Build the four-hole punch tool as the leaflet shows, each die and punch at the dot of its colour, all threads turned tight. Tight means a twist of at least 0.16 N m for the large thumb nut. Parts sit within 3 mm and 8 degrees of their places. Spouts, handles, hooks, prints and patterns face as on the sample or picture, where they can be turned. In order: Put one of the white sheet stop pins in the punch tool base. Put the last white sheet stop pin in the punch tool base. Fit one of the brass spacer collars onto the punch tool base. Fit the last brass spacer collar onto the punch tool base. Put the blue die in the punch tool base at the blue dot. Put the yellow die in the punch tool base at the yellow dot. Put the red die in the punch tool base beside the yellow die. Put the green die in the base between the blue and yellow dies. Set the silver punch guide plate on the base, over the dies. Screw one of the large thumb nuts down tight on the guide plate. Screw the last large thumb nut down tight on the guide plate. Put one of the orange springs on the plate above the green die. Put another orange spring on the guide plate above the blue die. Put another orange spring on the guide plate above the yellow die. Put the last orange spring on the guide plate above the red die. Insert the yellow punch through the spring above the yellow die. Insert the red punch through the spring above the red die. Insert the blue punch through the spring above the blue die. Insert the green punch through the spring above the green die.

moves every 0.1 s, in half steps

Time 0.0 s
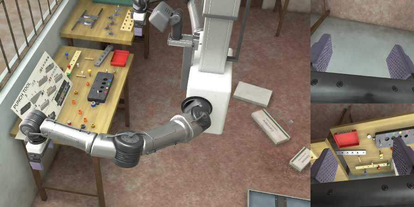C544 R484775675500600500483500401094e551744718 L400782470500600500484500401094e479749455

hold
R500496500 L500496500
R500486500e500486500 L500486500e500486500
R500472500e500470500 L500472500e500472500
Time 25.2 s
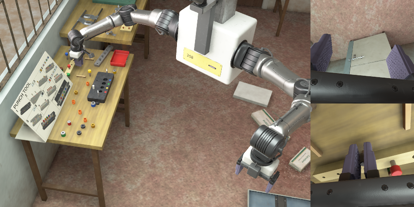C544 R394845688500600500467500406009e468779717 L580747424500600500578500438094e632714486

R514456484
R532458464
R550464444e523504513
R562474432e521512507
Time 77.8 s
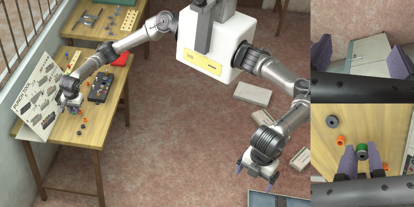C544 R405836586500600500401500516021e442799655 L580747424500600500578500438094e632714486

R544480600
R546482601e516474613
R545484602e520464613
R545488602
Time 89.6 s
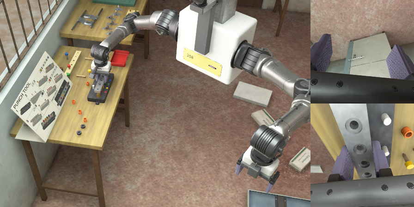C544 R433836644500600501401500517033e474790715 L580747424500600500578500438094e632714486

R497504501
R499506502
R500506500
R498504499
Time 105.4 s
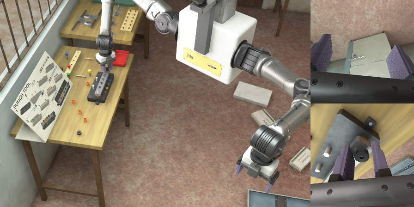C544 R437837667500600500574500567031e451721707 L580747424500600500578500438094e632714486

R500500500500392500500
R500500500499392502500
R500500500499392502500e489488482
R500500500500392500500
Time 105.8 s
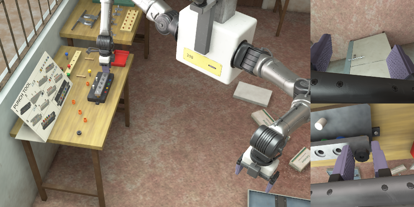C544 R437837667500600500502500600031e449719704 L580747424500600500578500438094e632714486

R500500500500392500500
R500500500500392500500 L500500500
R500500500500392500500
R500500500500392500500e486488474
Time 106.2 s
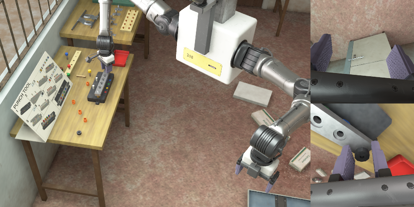C544 R437837667500600500429500570031e447716699 L580747424500600500578500438094e632714486

R500500500500392500500
R500500500500392500500
R500500500499394502500e484484464
R500500500500392500500
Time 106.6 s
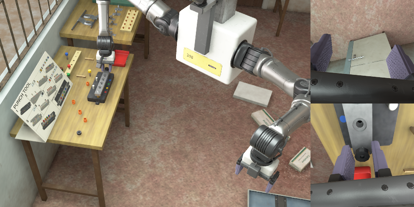C544 R437837667500600500400500498031e444713693 L580747424500600500578500438094e632714486

R500500500500392500500
R500500500500394500500
R500500500500394500500
R500500500500394500500
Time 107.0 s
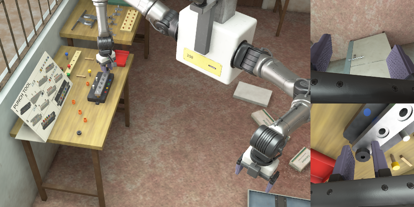C544 R437837667500600500433500426031e440711683 L580747424500600500578500438094e632714486

R500500500500394500500e482492452
R500500500500392500500
R500500500500394500500e494498484
R500500500500394500500e500500500
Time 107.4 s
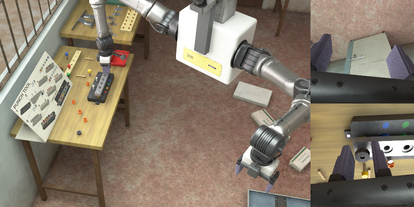C544 R437837667500600500507500400031e437710676 L580746424500600500578500438094e632714486

R500500500500394500500e500500500
R500500500500394500500e499498497
R500498500500396500500e501498498
R500500500500414500500
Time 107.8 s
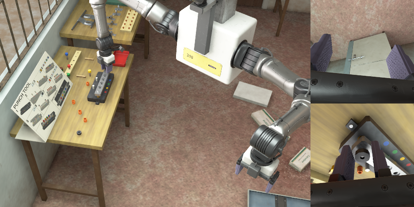C544 R437837667500600500576500435031e437709676 L580747424500600500578500438094e632714486

R500500500500438500500e500500500
R500500500500466500500
hold
hold
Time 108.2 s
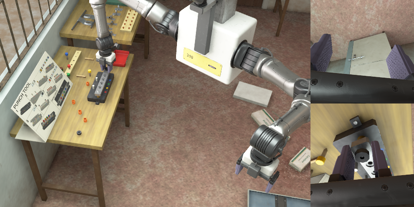C544 R437837667500600500592500460031e437709676 L580747424500600500578500438094e632714486

R500500500500500500469
hold
hold
hold
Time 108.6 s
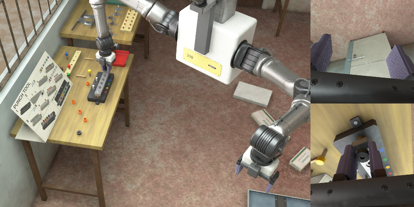C544 R437837667500600500592500460022e437709676 L580747424500600500578500438094e632714486

hold
hold
R500500500500504500500
R500500500500524500500
R500500500500548500500
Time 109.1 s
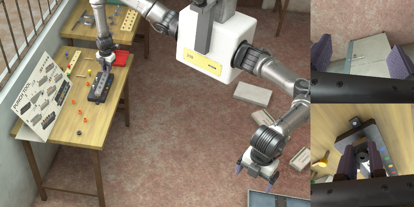C544 R437837667500600500589500454022e437709676 L580747424500600500578500438094e632714486

R500500500500574500500
R500500500500596500500
R500500500500606500500
R498500499500606500500
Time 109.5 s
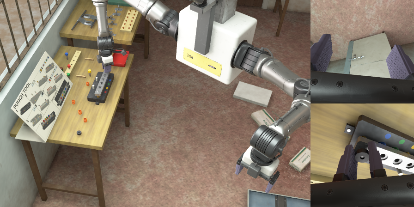C544 R437837667500600500532500405022e440711684 L580747424500600500578500438094e632714486

R497500501500606500500e518514546
R497500501500606500500
R499500502500606500500
R499500502500606500500
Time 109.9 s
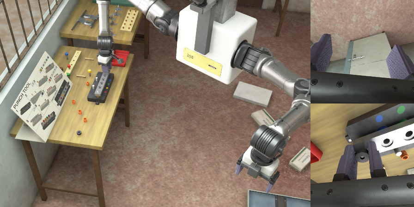C544 R437837667500600500454500411022e444714694 L580746424500600500578500438094e632714486

R499500502500608500500
R499500502500608500500
R499500502501608498500
R499500502500606500500
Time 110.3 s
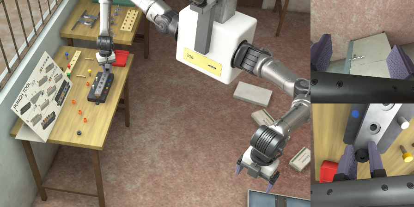C544 R437837666500600500404500472022e448717701 L580746424500600500578500438094e632714486

R499500502500606500500
R501500503500608500500
R501500503500608500500
R501500503498608499500
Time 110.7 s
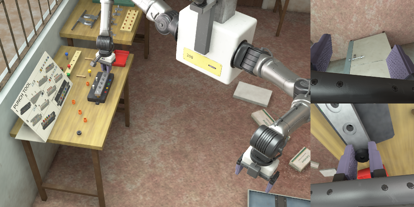C544 R437837667500600500413500550022e450720705 L580746424500600500578500438094e632714486

R501500503500606500500
R501500503500608500500
R501500503498608499500
R503500503498608499500
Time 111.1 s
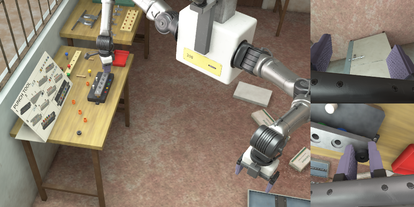C544 R437837667500600500476500597022e452722707 L580746424500600500578500438094e632714486

R504500502500608500500
R502500501500608500500
R502500501498608499500
R502500501498608499500
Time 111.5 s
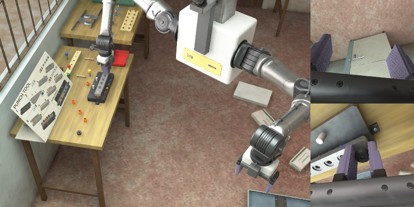C544 R437837667500600500554500584022e453723710 L580747424500600500578500438094e632714486

R502500501498608499500
R502500501498604499500
R502500501500584500500
R502500501500562500500
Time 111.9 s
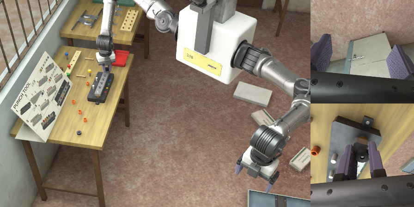C544 R437837667500600500595500531022e455725711 L580747424500600500578500438094e632714486

R500500500500534500500
hold
hold
R500500500500500500510
hold
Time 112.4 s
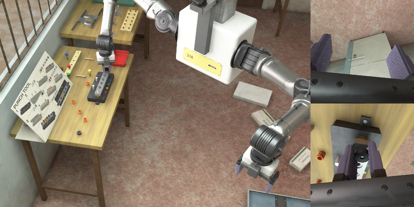C544 R437837667500600500598500521022e455725712 L580747424500600500578500438094e632714486

hold
hold
hold
hold
R500500500500496500500
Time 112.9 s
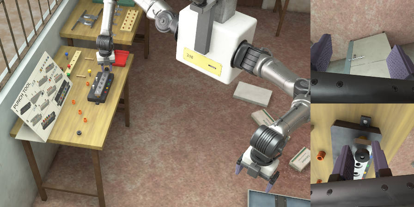C544 R437837667500600500598500521032e455725712 L580747424500600500578500438094e632714486

R500500500500478500500
R501500498500454500500
R500498500500426500500
R500500500500404500500
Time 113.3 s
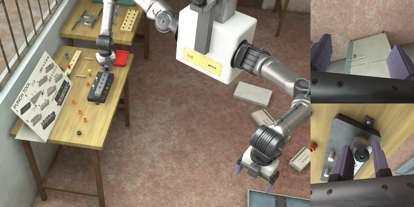C544 R437837667500600500586500552032e454724711 L580747424500600500578500438094e632714486

R500500500500394500500
R500500500500392500500
R500500500500390500500
R500500500500392500500
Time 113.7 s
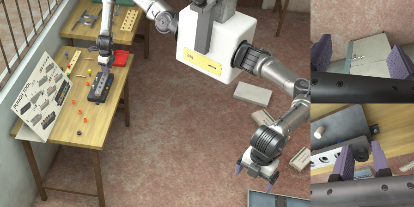C544 R437837667500600500522500598032e453723709 L580747424500600500578500438094e632714486

R500500500500394500500
R500500500500392500500
R500500500500390500500
R500500500500392500500
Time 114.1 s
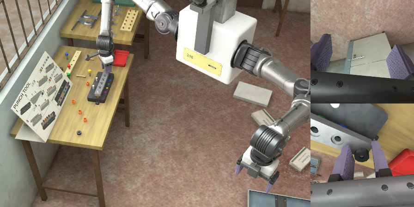C544 R437837667500600500445500583032e451721706 L580747424500600500578500438094e632714486

R500500500500392500500
R500500500500392500500
R500500500500392500500
R500500500500392500500
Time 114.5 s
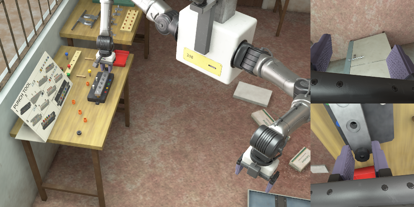C544 R437837667500600500404500527032e449719703 L580747424500600500578500438094e632714486

R500498500500392500500
R500498500500394500500
R500500500500394500500
R500502500500392500500
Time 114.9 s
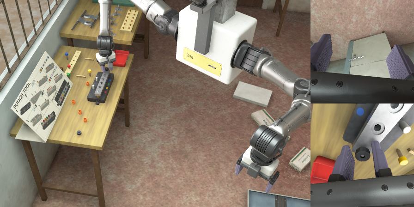C544 R437837667500600500419500441032e447717699 L580747424500600500578500438094e632714486

R500500500500392500500e484486468
R500500500500392500500
R500500500500392500500
R500500500500392500500
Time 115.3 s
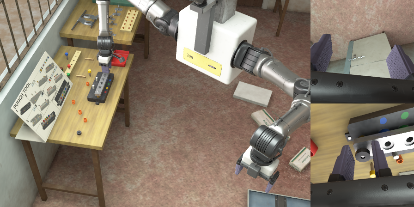C544 R437837667500600500487500401032e443714693 L580747424500600500578500438094e632714486

R500500500500392500500
R500500500500394500500
R500498500500394500500
R501500498500396500500
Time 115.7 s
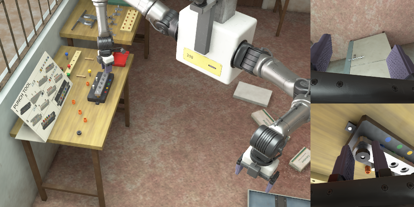C544 R437837667500600500563500422032e439711683 L580747424500600500578500438094e632714486

R501500498500416500500
R500500500500440500500
R499500502500468500500
R499500502
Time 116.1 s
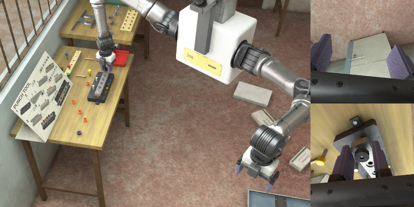C544 R437837667500600500592500460032e437710678 L580747424500600500578500438094e632714486

hold
R500500500500500500468
hold
R500500500
hold
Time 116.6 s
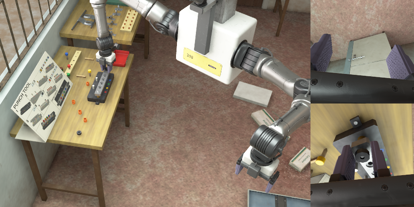C544 R437837667500600500592500460025e437710678 L580747424500600500578500438094e632714486

hold
hold
R500500500500504500500
R500500500500524500500
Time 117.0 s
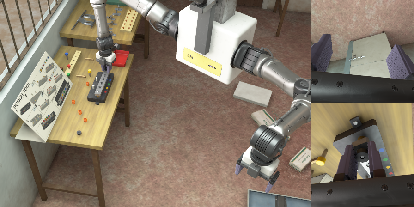C544 R437837667500600500590500457021e437710678 L580747424500600500578500438094e632714486

R500500500500548500500
R500500500500574500500e507504519
R500500500500596500500
R500500500500606500500
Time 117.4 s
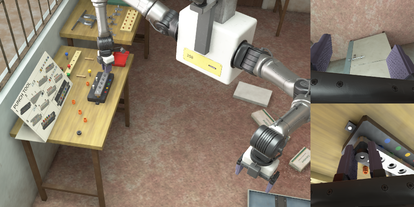C544 R437837667500600500550500413021e439711682 L580746424500600500578500438094e632714486

R500500500500606500500
R499500502500606500500
R499500502500606500500
R499500502500606500500
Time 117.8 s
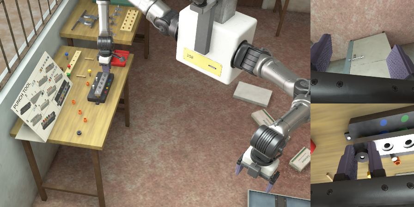C544 R437837667500600500473500404021e444714694 L580746424500600500578500438094e632714486

R499500502500608500500
R499500502500608500500e511510523
R499500502500608500500
R499500502500608500500
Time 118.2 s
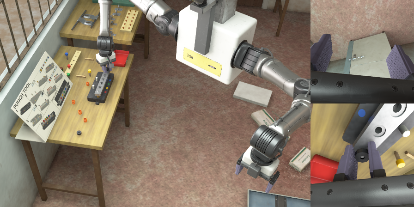C544 R437837667500600500412500453021e447717700 L580746424500600500578500438094e632714486

R499500502498608499500
R501500503498608499500
R501500503501608498500
R501500503501608498500
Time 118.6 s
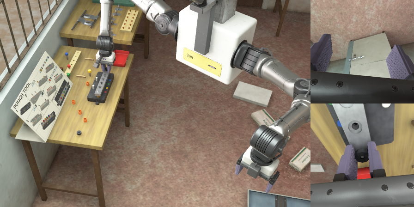C544 R437837667500600500405500532021e449719704 L580746424500600500578500438094e632714486

R501500503500606500500
R501500503500606500500
R501500503500608500500
R501500503500608500500
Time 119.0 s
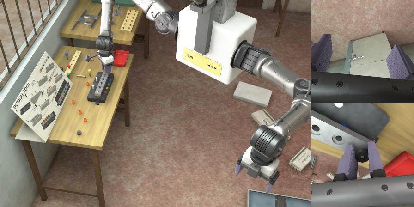C544 R437837667500600500457500590021e451721707 L580746424500600500578500438094e632714486

R501500503500608500500
R502500501498608499500
R502500501498608499500
R502500501500608500500
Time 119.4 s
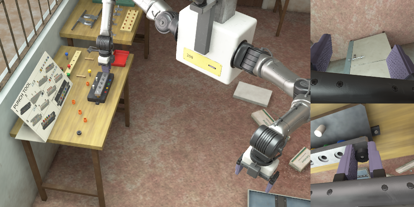C544 R437837667500600500536500593021e453723709 L580747424500600500578500438094e632714486

R502500501500608500500
R502500501500608500500
R502500501500604500500
R502500501500586500500
